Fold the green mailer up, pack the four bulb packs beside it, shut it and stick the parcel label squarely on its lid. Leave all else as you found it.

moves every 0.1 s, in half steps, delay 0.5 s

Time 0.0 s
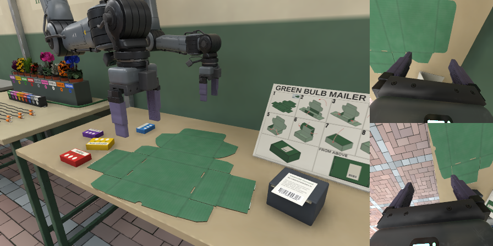C522 R474547368500600500552500585094e411501433 L524563485500600500552500585094e461506551

hold
B499498502
B497492509
B493484517
B489476526
B487469534
B484462542
B482456548
B480450554
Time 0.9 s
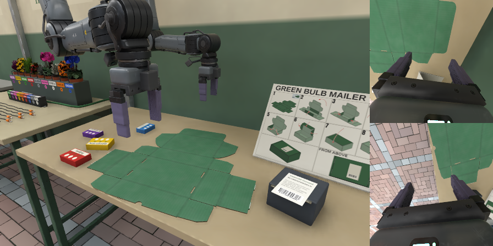C522 R475547368500600500551500586094e410501432 L522563486500600500551500586094e460506551

B479445559
B477442564
B476439567
B476437569
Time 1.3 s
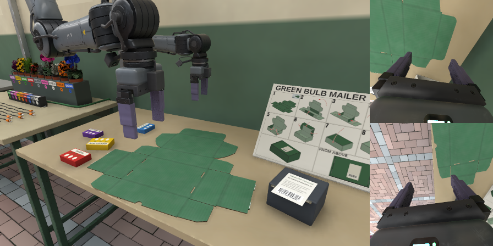C522 R478547366500600500541500591094e407501424 L512563489500600500541500591094e444506547

B476435570
B475435570
B476437568
B477440566
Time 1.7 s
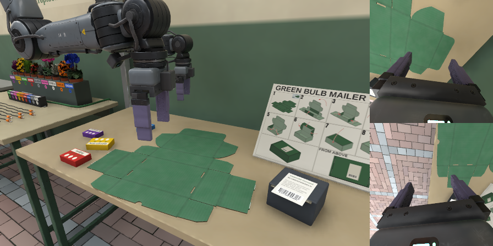C522 R483547364500600500523500597094e404501408 L494563491500600500523500597094e418506536

B478442563
B479446558
B480452553
B482458547
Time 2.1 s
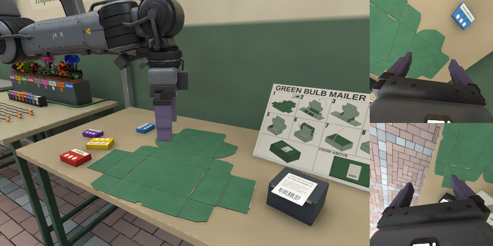C522 R490547363500600500501500600094e403501389 L473564490500600500501500600094e389506517

B485464540
B488470533
B491477525
B493485516
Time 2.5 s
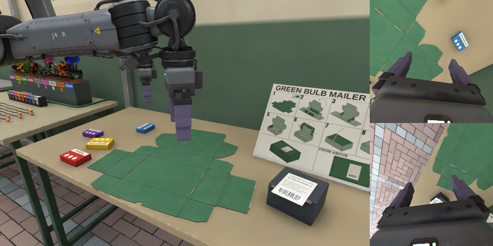C522 R497547363500600500482500598094e406501372 L456564484500600500482500598094e368506495

B497493507
hold
hold
hold
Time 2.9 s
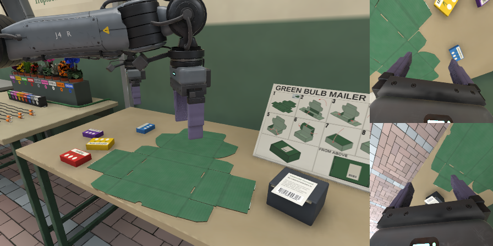C522 R500547365500600500471500596094e410501362 L446564480500600500471500596094e356506479

hold
hold
hold
L502498499
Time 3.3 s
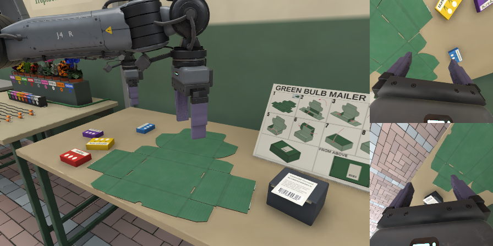C522 R501547365500600500469500595094e411501359 L445563479500600500469500595094e354506475

L512494498501502497500
L528484494505504492500
L544474487508506486500
L559464481508508482500
L573454474508512477500
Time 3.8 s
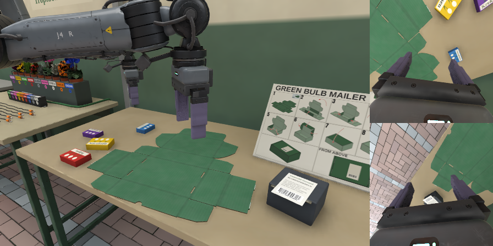C522 R501547365500600500469500595094e411501359 L445563479500600500469500595094e354506475

L581442464509516473500
L584434452509518469500e540486532
L585430441509520467500e547482540
L580426430508524465500e552478540
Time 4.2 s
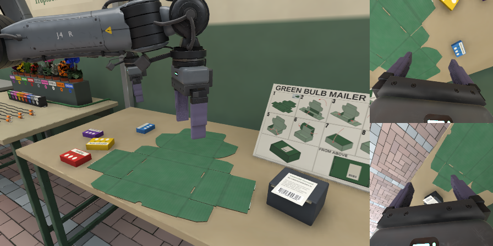C522 R501547365500600500469500595094e411501359 L452559477508600504472498596094e356506477

L571426417506528466500e552474540
L555432410503530469500e555468541
L537444408502534471500e556462545
L517462410500536478500e556456549
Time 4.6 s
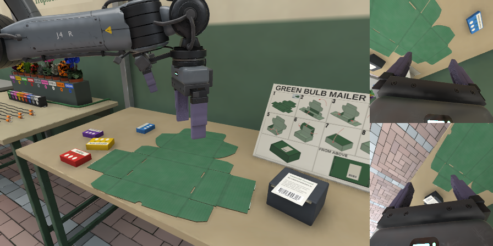C522 R501547365500600500469500595094e411501359 L470546468530595509484496599094e365503482

L492482419501536487500e554448550
L472502438503536497500e553442553
L455522462506536504500e553436553
L450522483512540508500e552430551
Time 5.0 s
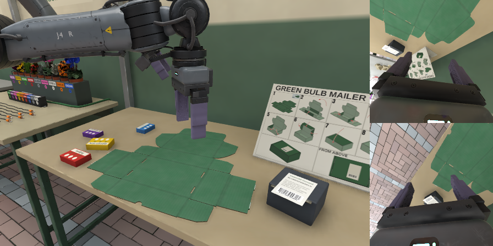C522 R501547365500600500469500595094e411501359 L484531450554584504504493600094e377497491

L458504493516548509500e551424543
L469478491519558505500e549418537
L473462485520566501500e548410531
L470456490522568500500e543408528
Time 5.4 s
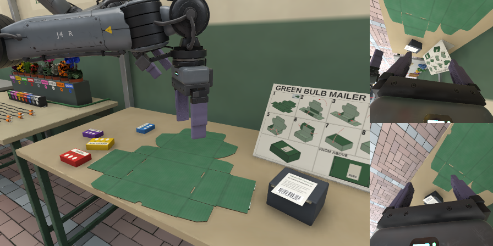C522 R501547365500600500469500595094e411500359 L481528434560580490530489595094e389486502

L466460500524568501500e537410522
L459464511526566505500e531408520
L454470526526560507500e524408518
L453474540527554509500e517410517
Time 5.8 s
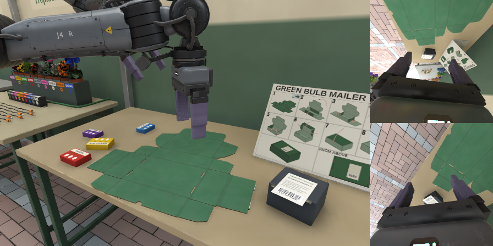C522 R501547365500600500469500595094e411501359 L473527431551584480564479574094e400469512

L454478548526550511500e511416513
L454478554524544512500e506418510
L455478560525538514500e502418512
L457478562523534515500e499430509
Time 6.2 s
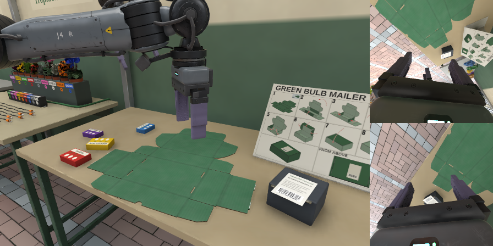C522 R501547365500600500469500595094e411501359 L465519432537589473591471530094e408449518

L462476558520530514500e495436508
L465476554517524515500e494438502
L468482551516518513500e494452502
L472482543513516512500e493460505
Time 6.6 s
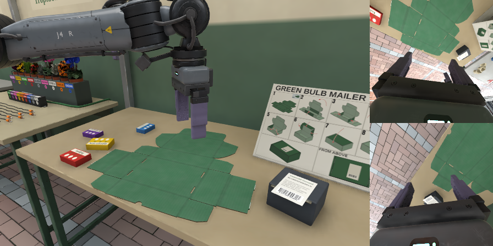C522 R501547365500600500469500595094e411500359 L454514444521596481597476490094e410431522

L478484537510512509500e493464503
L481486529507508508500e494472500
L486490520507506506500e496482501
L494494513e497486499
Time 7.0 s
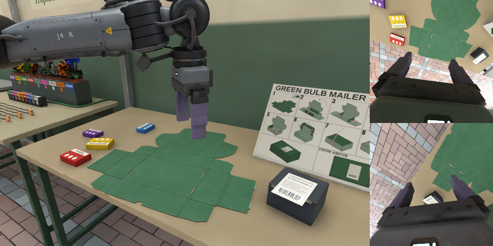C522 R501547365500600500469500595094e411501359 L446509457508599492594490468094e409416523

L498498505501502502500e499494498
hold
hold
hold
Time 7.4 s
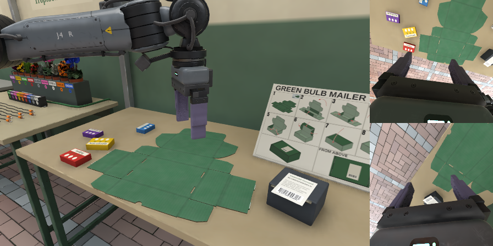C522 R501547365500600500469500595094e411501359 L441506464501600499591498459094e408408524

hold
R503498501
R510494503499498496500
R520486507496494491500
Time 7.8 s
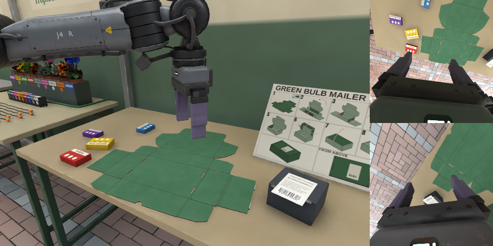C522 R501547365500600500469500595094e411501359 L441505465500600500591500458094e407406524

R533478513495492487500
R546470519493490483500
R554460524492486479500
R561452530491484476500
R566444539491480471500
R571438550491476467500
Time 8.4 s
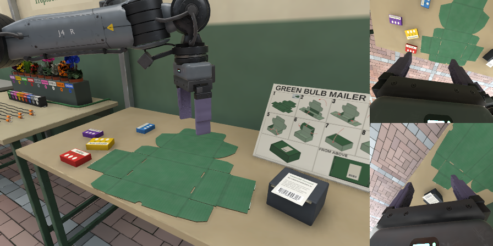C522 R504545366505600498466503594094e412500359 L441505465500600500591500458094e407406524

R570432559491474465500
R567428568490470463500e538476477
R560426578490466463500e542472471
R550428584491462465500e541468473
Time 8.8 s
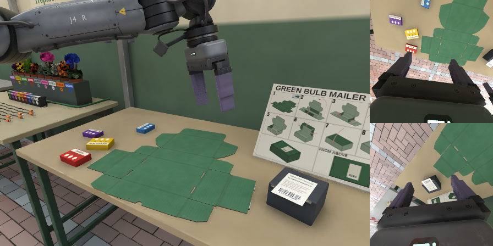C522 R517536372522597493458516589094e417498357 L441505465500600500591500458094e407407524

R536436593491458467500e539466474
R522446596492456469500e538464470
R508462593492454473500e539462468
R492476591490450480500e538456466
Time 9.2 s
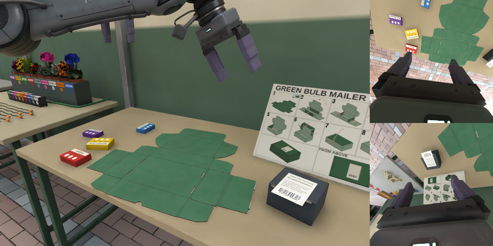C522 R532520386549587493447536577094e425493353 L441505465500600500591500458094e407407524

R479484583485444484500e541448463
R470476567475432484500e545434457
R468460545462422485500e549420455
R464454525457420489500e549410460
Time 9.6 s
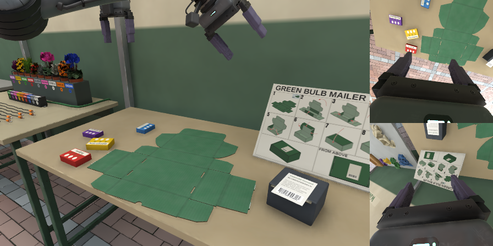C522 R539507406569573506437555554094e434486347 L441505465500600500591500458094e407406524

R452482514463432499500e542414469
R438528511475450514500e531428481
R434566506486470525500e522444491
R435580493491482531500e518452495
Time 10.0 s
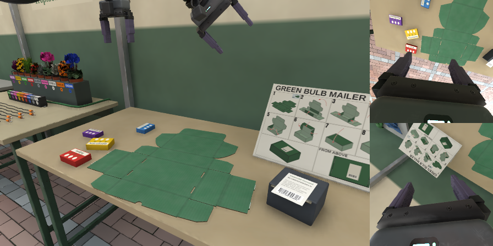C522 R534502423570566528429570512094e443474338 L440505465500600500591500458094e407407524

R439582474490490534500e516454496
R444576460490498536500e514456499
R453564452490506536500e513456499
R466544451490514534500e516450509
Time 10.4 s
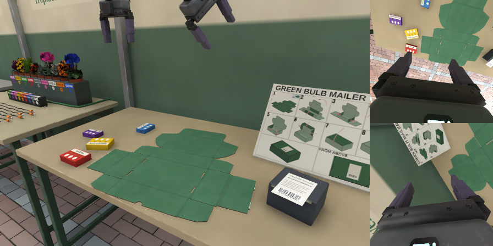C522 R523502426552576540433565464094e452456332 L441505465500600500591500458094e407407524

R482522453489522532500e517444515
R496506452489528528500e519440522
R508496448489534526500e515436522
R514488443489538521500e511442517
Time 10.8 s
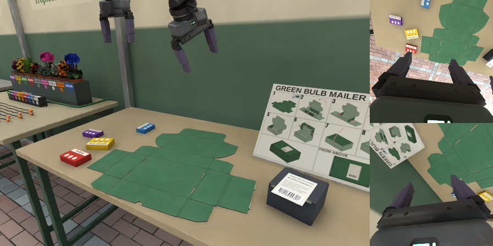C522 R510520420528589536421543457094e455446330 L441505465500600500591500458094e407406524

R520480441488538518500e509442518
R520476436487538516500e506444515
R523468437488538513500e502444512
R523468437487536510500e501450513
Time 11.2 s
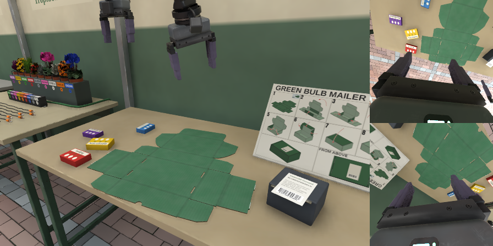C522 R507524409513596525407520470094e459434333 L441505465500600500591500458094e407407524

R523464442488534507500e499458509
R520466447490532506500e497458510
R519468450491530505500e496462506
R518468457493526503500e495468504
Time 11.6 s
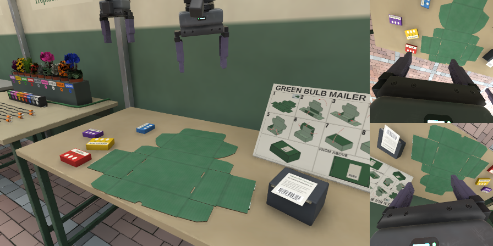C522 R511520395505599514400506499094e461421336 L441505465500600500591500458094e407407524

R514472464494522502500e494472502
R510478470496518501500e496480501
R507482478496512501500e498488501
R506488487498508501500e499490503
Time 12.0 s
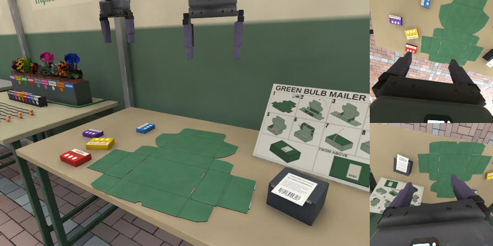C522 R516512382502600504403501524094e461411339 L441505465500600500591500458094e407406524

R502496495e499494503
hold
hold
hold
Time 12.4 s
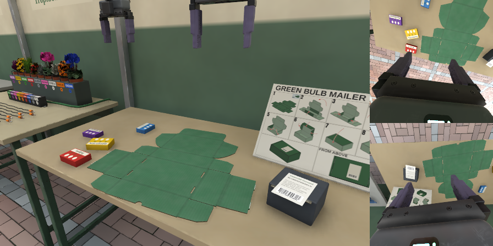C522 R519506375501600501408501539094e460405339 L441505465500600500591500458094e407407524

hold
R500502500 L500502500
R500506500 L500506500
R500514500e500514500 L500512500e502512499
R500520500e500524500 L500520500e500522500
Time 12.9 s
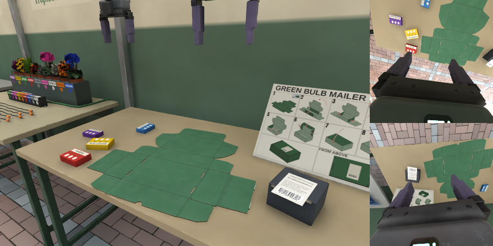C522 R519505374501600500409501542094e459404339 L441505465500600500591500458094e407407524

R499528498e500530500 L498528501e500528500
R500532500e500532500 L500532500e500532500
R500538500e500538500 L500538500e502538499
R498544501e501542502 L500544500e502542499
R500548500e501544502 L500548500e502544499
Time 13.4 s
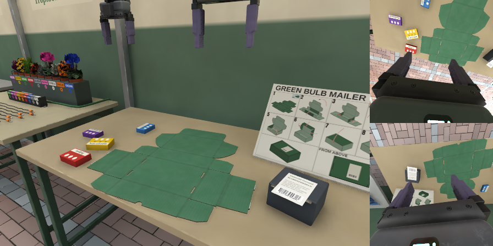C522 R519507374501600500409501541094e459405339 L441507465500600500591500458094e407408524

R500544500e501544502 L500544500e502544499
R500542500e500542500 L500540500e502542499
R500536500e500538500 L500536500e500536500
R500534500e500536500 L498536501e500536500
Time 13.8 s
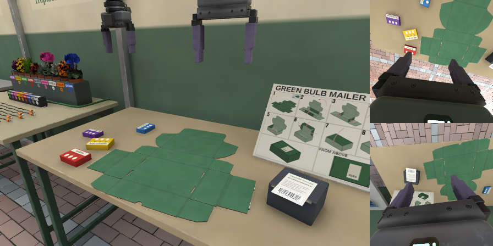C522 R519515374501600500409501542094e459412339 L441515465500600500591500458094e408415524

R500534500e500536500 L500534500e500536500
R500538500e500538500 L500538500e502538499
R500534500e500534500 L500534500e501534497
R500532500e500532500 L500532500e499532498
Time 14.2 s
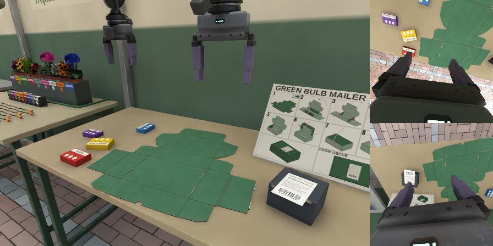C522 R519525374501600500409501542094e460422339 L441525465500600500591500458094e408425524

R500534500e501536502 L500534500e500536500
R500538500e501538502 L500538500e500538500
R500538500e501538502 L500538500e500538500
R500536500e500538500 L500536500e500536500
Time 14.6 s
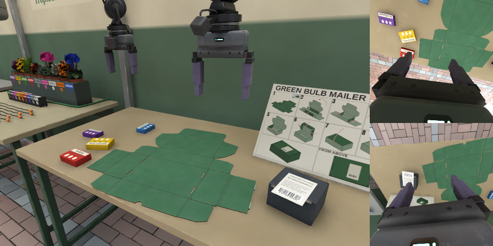C522 R519533374501600500409501542094e460430339 L440533465500600500591500458094e408433524

R500536500e500538500 L500536500e500536500
R500538500e500538500 L500538500e500538500
R500538500e501538502 L500538500e502540499
R500534500e501534502 L500534500e502536499
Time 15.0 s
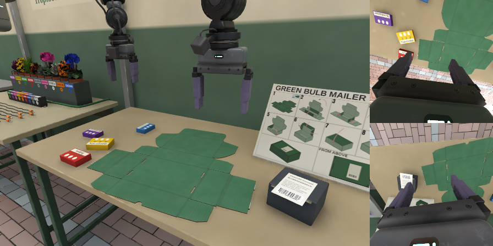C522 R519541374501600500409501541094e460438339 L441541465500600500591500458094e408441524

R500532500e500532500 L500532500e499532498
R500534500e500536500 L500534500e499534498
R500538500e500538500 L500538500e500538500
R500538500e501538502 L500538500e500538500
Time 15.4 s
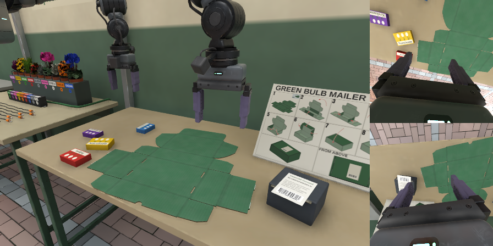C522 R519549374501600500409501542094e460447339 L441550465500600500591500458094e408449524

R500538500e500538500 L500538500e500538500
R500538500e500538500 L500536500e500538500
R499536498e500538500 L500536500e500536500
R500538500e500538500 L500540500e500538500
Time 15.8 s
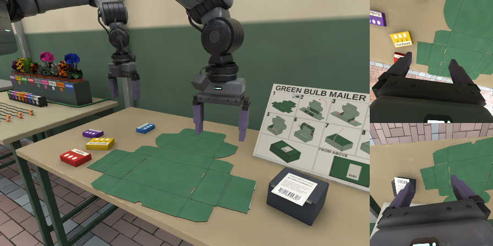C522 R519557374501600500409501541094e460454339 L441557465500600500591500458094e408457524

R500538500e500538500 L500538500e500538500
R500540500e501540502 L500538500e500540500
R500540500e500540500 L500540500e500540500
R500540500e500540500 L500540500e500540500
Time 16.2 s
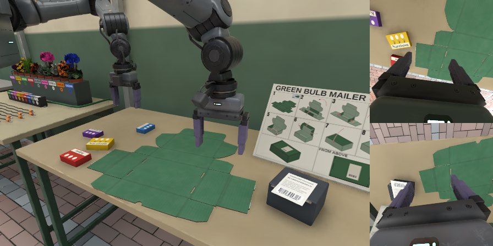C522 R519566374501600500409501541094e460463339 L441566465500600500591500458094e408465524

R500538500e500538500 L500538500e500538500
R500536500e500538500 L500536500e500536500
R500536500e500538500 L500538500e500538500
R500540500e500540500 L500540500e500540500
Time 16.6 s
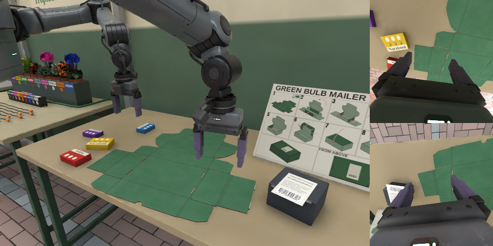C522 R519574374501600500409501541094e460471339 L441574465500600500591500458094e408474524

R500540500e501540502 L500540500e500540500
R500540500e501540502 L500540500e500540500
R500538500e500540500 L500538500e500540500
R500536500e500538500 L500534500e500538500
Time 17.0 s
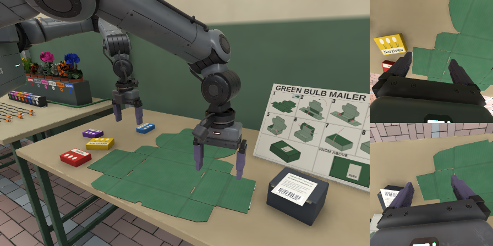C522 R519583374501600500409501542094e460480339 L441583465500600500591500458094e408483524

R500530500e498532501 L500530500e500532500
R500522500e498526501 L500524500e498526501
R500514500e500518500 L500516500e498520501
R500508500e500508500 L500508500
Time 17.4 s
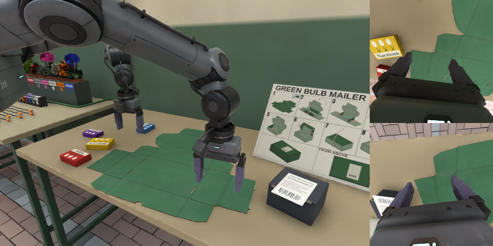C522 R519592374501600500409501542094e460489339 L441592465500600500591500458094e408492524

Re500502500
hold
hold
R500508500498500501460 L500508500500500500460
